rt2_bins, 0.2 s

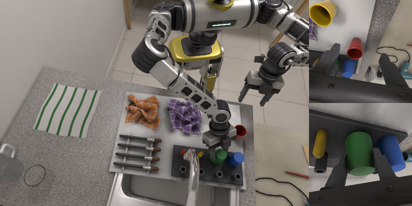R 567 -83 247, 48 13 -87, -26 97 0, 45. L 405 68 342, 24 -9 -97, 35 94 0, 73. Base. Camera 702 -379 1011, -45 10 -89, 16 99 3

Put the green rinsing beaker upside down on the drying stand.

0 128 128 124 128 128 128 156 128 128 128 128 128 128 87 128 128 128
